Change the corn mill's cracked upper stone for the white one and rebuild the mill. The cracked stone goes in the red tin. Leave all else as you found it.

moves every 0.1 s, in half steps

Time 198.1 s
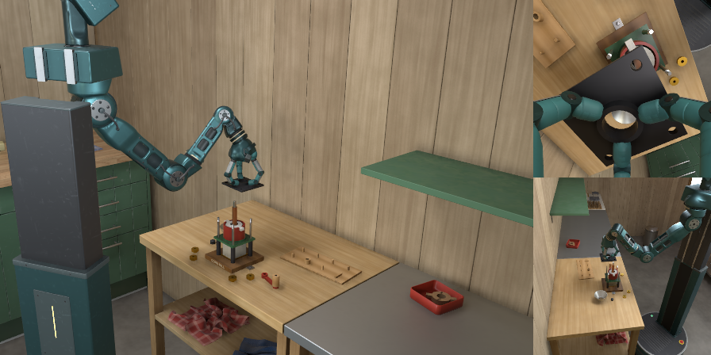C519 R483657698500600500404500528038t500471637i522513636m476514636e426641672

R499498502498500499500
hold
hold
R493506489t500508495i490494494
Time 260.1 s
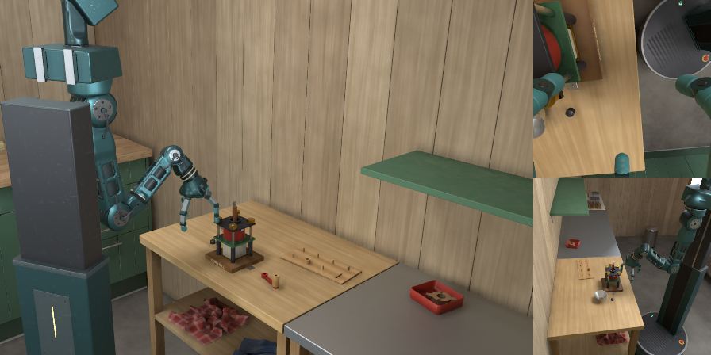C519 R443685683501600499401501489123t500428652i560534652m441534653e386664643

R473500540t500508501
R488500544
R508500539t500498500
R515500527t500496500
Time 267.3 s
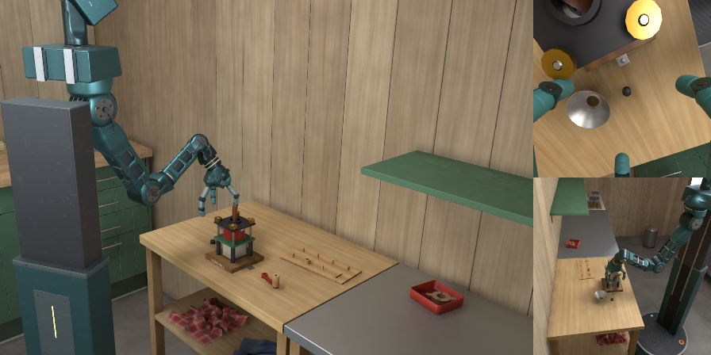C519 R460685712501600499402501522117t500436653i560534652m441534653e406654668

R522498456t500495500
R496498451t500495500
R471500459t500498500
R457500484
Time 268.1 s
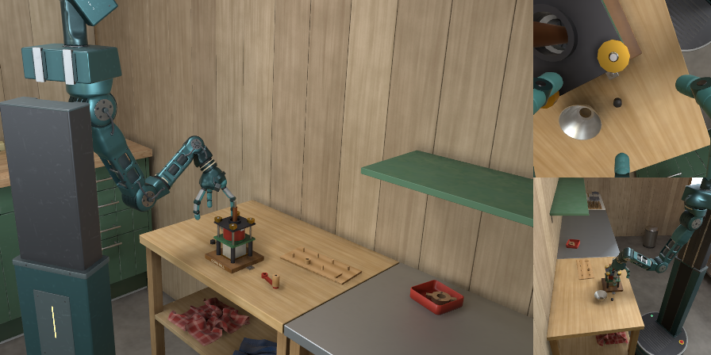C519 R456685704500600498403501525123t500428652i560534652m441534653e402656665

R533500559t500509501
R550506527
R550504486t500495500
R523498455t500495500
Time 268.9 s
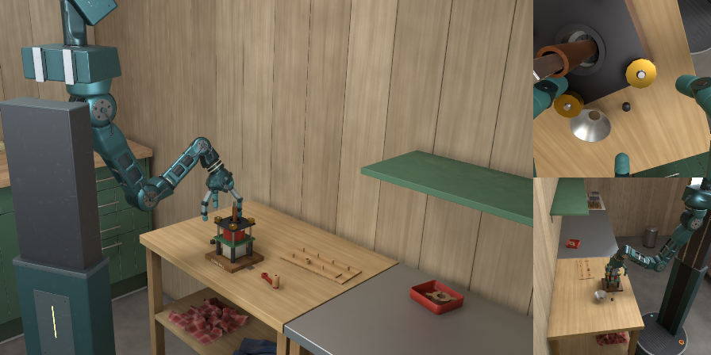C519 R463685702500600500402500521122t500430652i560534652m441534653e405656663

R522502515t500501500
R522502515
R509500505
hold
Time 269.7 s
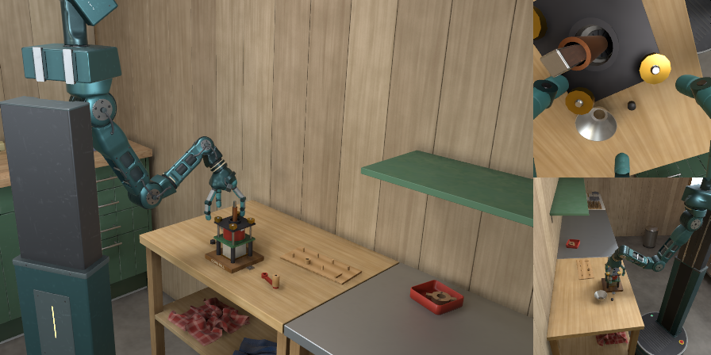C519 R466685704501600500402501521121t500431652i560534652m441534653e407655664

hold
hold
hold
R499496502t500505500i495497500m504498500
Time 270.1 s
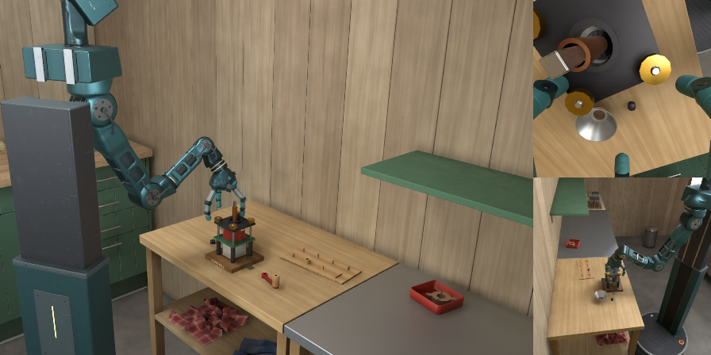C519 R466685704500600500402500521121t500431652i560534652m441534653e407655664

R501490506
R504484508m504498500
R507486511500496500500t500499500m501499500
R514500524500486500500t500506501i490494501m510494501
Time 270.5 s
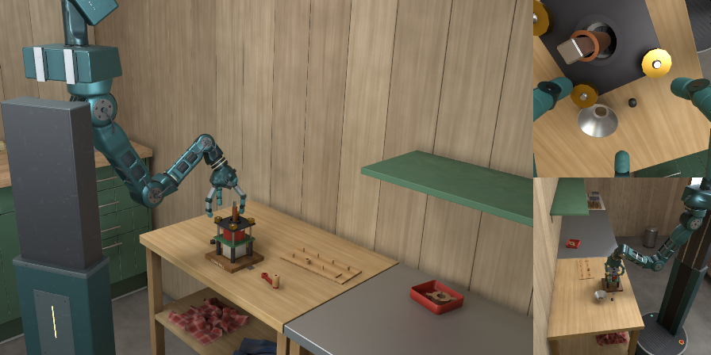C519 R467683705500600500402500520112t500435652i555532652m444532653e408654666

R520518539500478500500t500516500i478488499m521488499
R518530548500472500500t500501500i501501500m499500500
R516532548500468500500
R508532547501464498500t500492500
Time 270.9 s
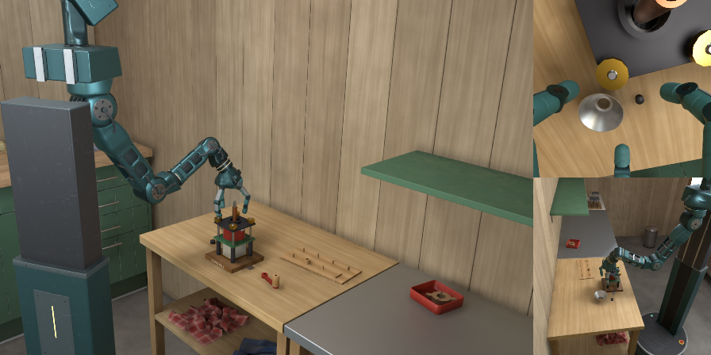C519 R470688714500600499400500501100t500440653i549528653m450529653e410652669

R503532545501464498500
R498534544503464500500
R497536546503464500500
R500538546501466498500
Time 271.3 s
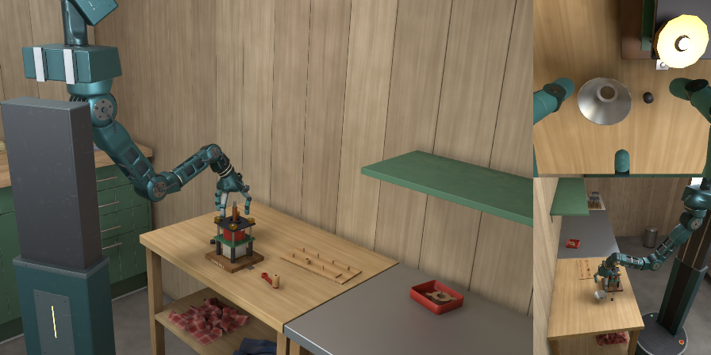C519 R471695724500600500403500474109t500437653i554531653m445532653e410651671

R504540544500470500500
R506536538500476500500
R506528525501484498500
R504516514503492500500
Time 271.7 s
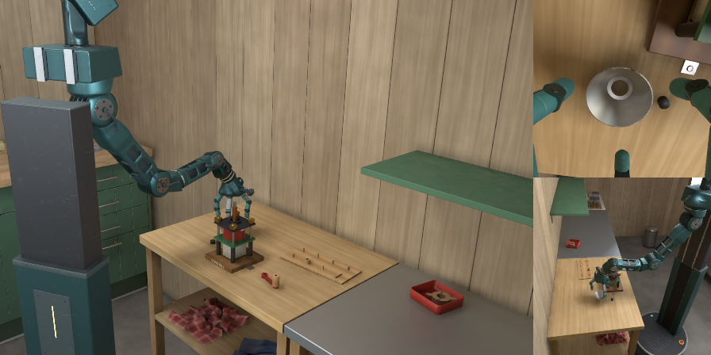C519 R472703732501600500410500457109t500437653i554531653m445532653e412648674

hold
hold
hold
hold
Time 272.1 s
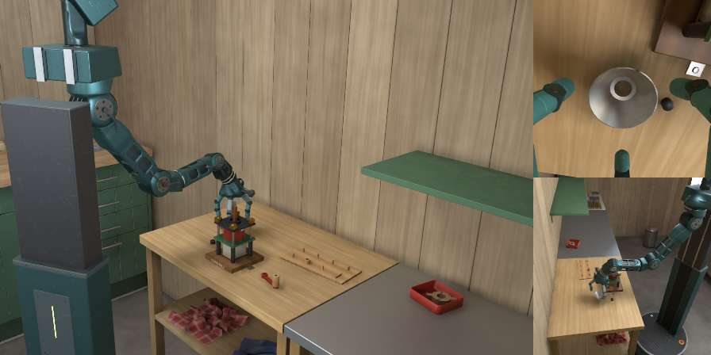C519 R472704732500600501410501456109t500437653i554531653m445532653e412648674

hold
R498500499
R498498499
hold
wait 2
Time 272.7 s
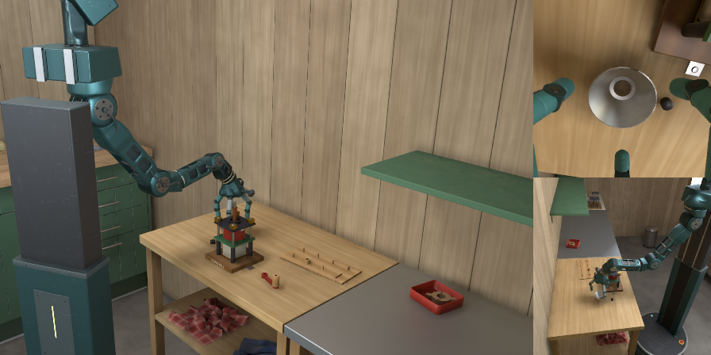C519 R472703732500600501410501456109t500437653i554531653m445532653e412648674

R500518500
R500536500
R498544499497500500500
R500540500
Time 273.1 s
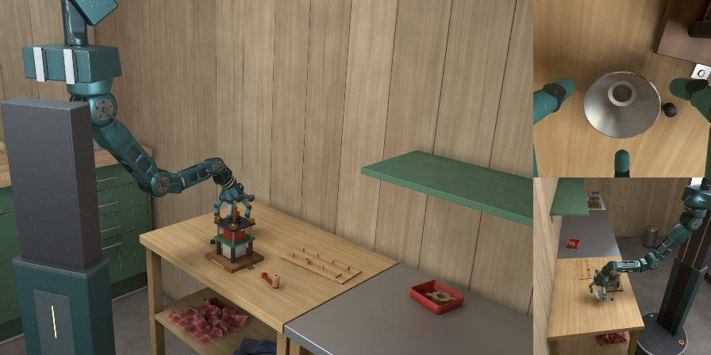C519 R472709732500600500410500456109t500437653i554531653m445532653e412648675

R500530500
R500518500
R500508500
hold
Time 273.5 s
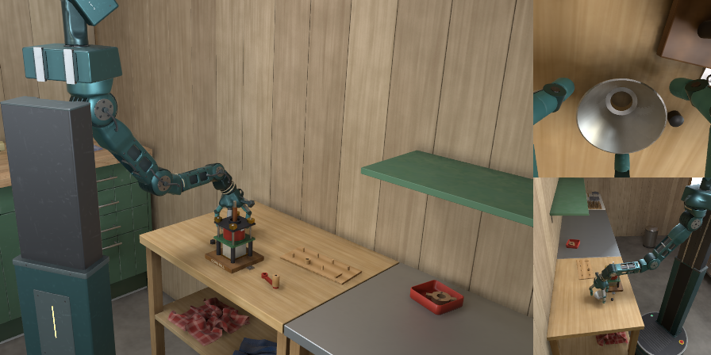C519 R472714732500600499410500456109t500437653i554531653m445532653e413647675

hold
Rt500506500i498499500m502499500
Rt500512500i493496500m507496500
Rt500514500i490494500m510494500
Rt500508500i490494500m510494500
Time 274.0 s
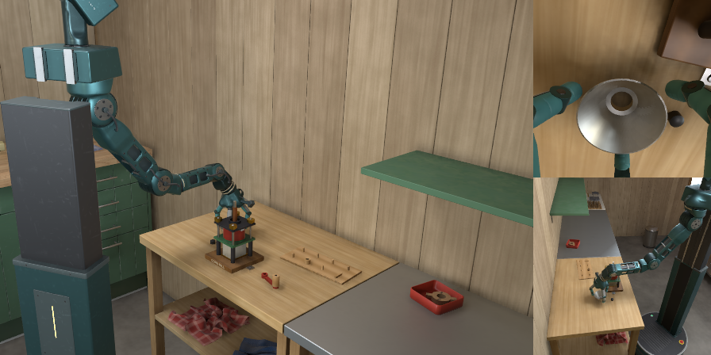C519 R472714732500600499410500456094t500448653i549528653m451528653e413647675

Ri490494500m510494500
Rt500502500i490494496m510494496
Rt500506499i496497500m504497500
Rt500501499i500500501m501500500
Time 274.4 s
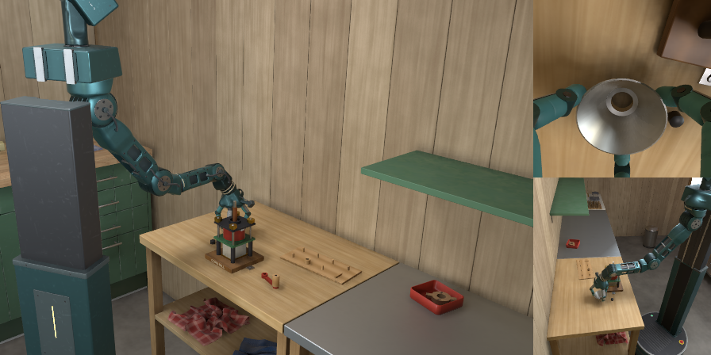C519 R472714732500600499410500456078t500451653i540523651m460523651e413647675

Rt500504500i495497501m505497501
Rt500504500i491495499m510494499
R500496500m509495499
R501486498t500506499i491495498m509495498
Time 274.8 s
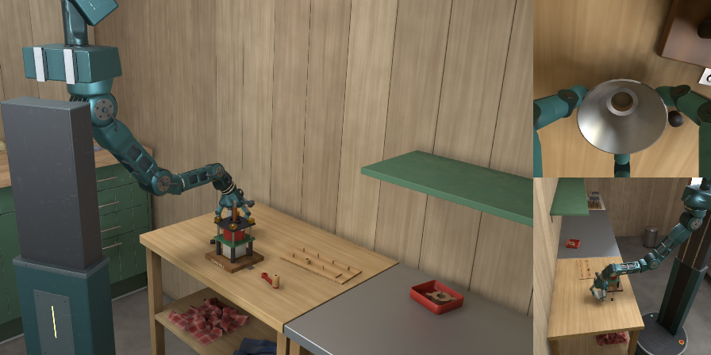C519 R472714732500600499410500456076t500452652i539523652m460523652e413647675

R502470494500502500500
R503450487500504500500
R502434478500506500500m509495499
R502418471500508500500
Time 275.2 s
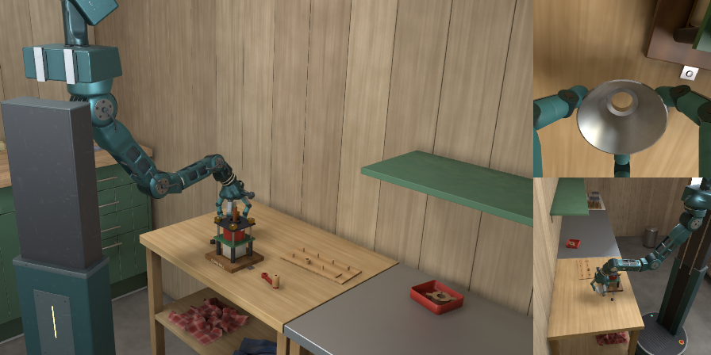C519 R472702729500600499409500459076t500453652i539522652m460523652e412649673

R502406466500510500500
R498402463500512500500
R497402462500514500500
R497402459499514502500
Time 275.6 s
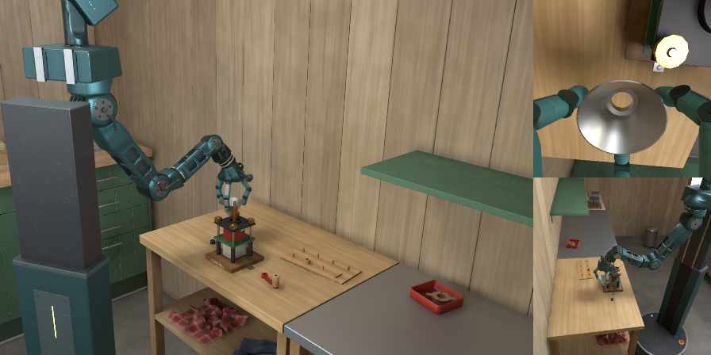C519 R472682721501600500405501468076t500453652i539522652m460523653e412650671

R497402455499514502500
R500406449499516502500
R501414440499516502500
R508424428499514502500
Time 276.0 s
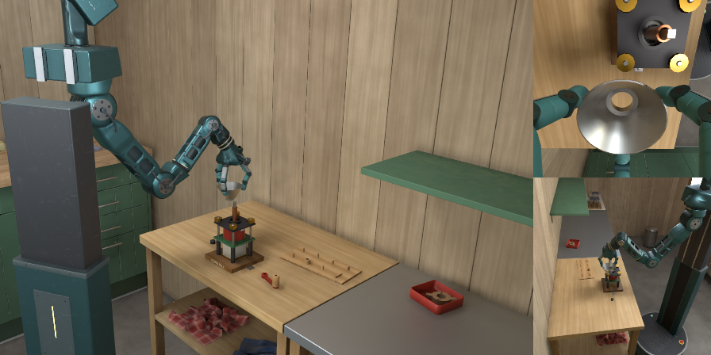C519 R472663709500600500402500478076t500453652i539522652m460523653e416648671

R513436419497512500500
R519454418497510500500
R521474425500510500500
R520492439
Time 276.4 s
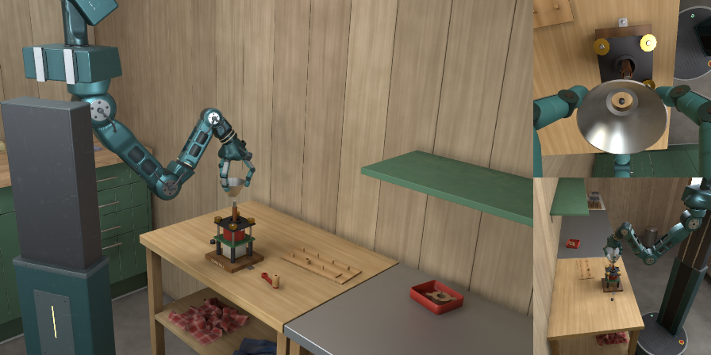C519 R475655693500600500401500485076t500453652i539522652m460523653e421647666

R515504456499504502500i491496499
R509526476i491496499
R503546492i491496499
R497560500i491496498
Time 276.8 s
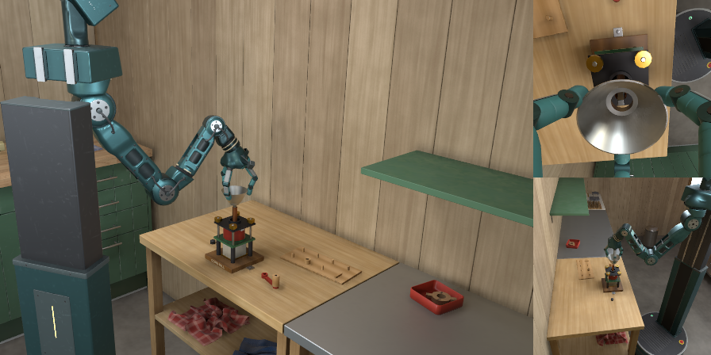C519 R477661688500600500401500486076t500453652i539522652m460523653e420650662

R499562502i491497498
R500558500i491497498
R500548500i491497498
R498526499i491497499
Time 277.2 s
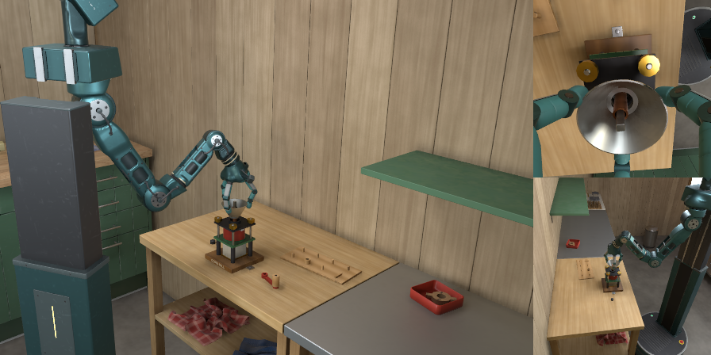C519 R477674689499600499401499486076t500453652i539522652m460523653e414654658

Ri491497499
R500498500i491497499
Ri491497498m510495498
Ri491497498m510495498
R502502501i491497498m510495498
R503504502i491497499m509496499
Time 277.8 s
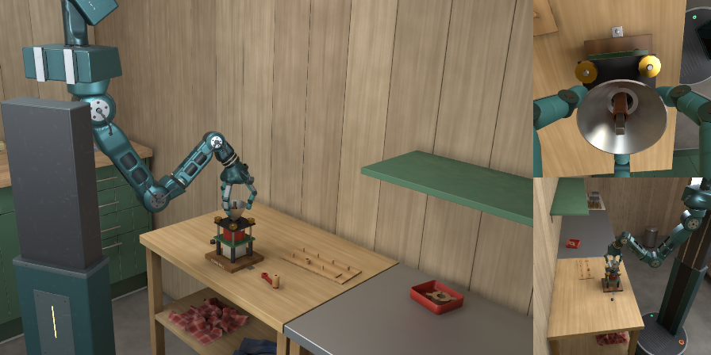C519 R477674689500600500401500486075t500453652i539522652m460523652e414654658

R503502502i491497499
Ri491497499
Ri491497498m510495498
Ri491497498m510495498
Rt500505500i491497499m510495498
R500502500i491497499m509496499
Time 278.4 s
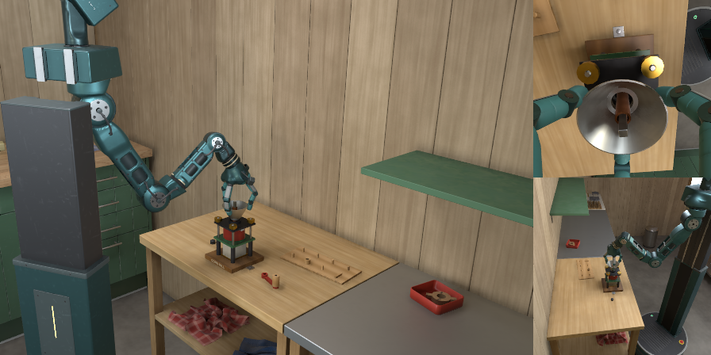C519 R478675689500600500401500486076t500453652i539522652m460523652e414654658

R500504500i491497499m509496499
R499504502i491497498m509496498
Ri491497498m510495498
R497500500i491497498m510495498
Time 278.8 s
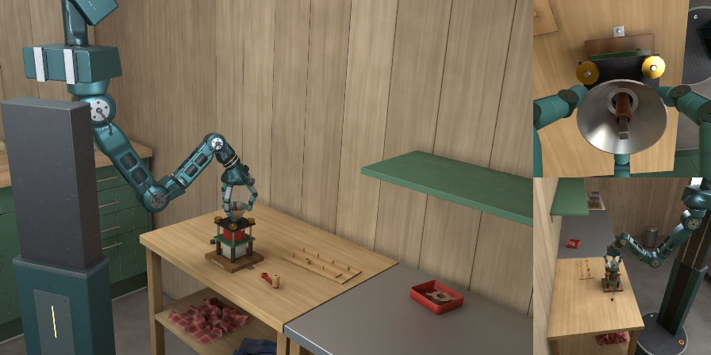C519 R477676689500600500401500486076t500452653i539522652m460523652e414654658

R497498498i491497499m509496499
R500498497i491497499m509496499
R502500497i491497499
Ri491497498m510495498
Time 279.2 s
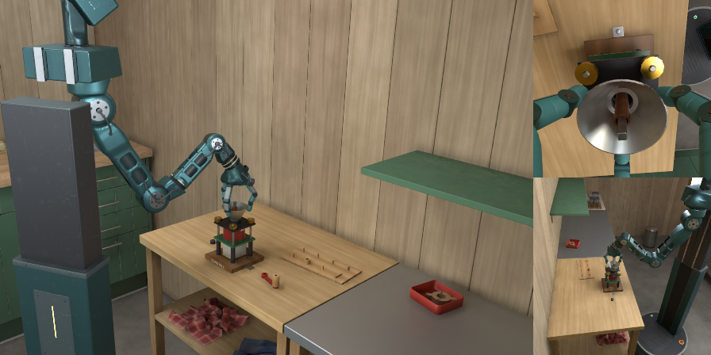C519 R477676689500600500401500486076t500452653i539522652m460523653e413655657

R502500501i491498498m510495498
R499500502i491498498m510495498
R499502502i491498499m509496499
R498506499i491498499m509496499
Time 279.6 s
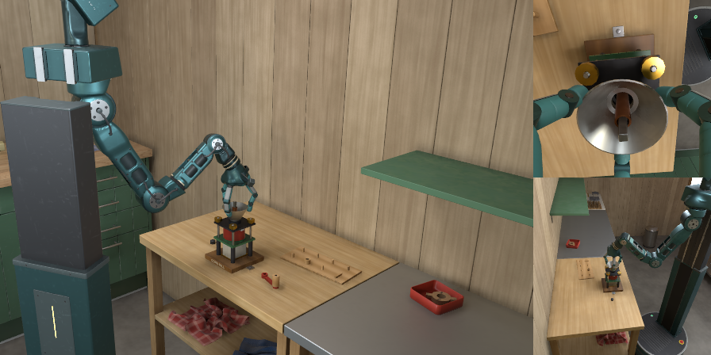C519 R477676689500600500401500486076t500452653i539522652m460523652e413655657

R498510499i491498499
Ri491498499m510495498
R500502500i491498499m510495498
Ri490498498m510495498
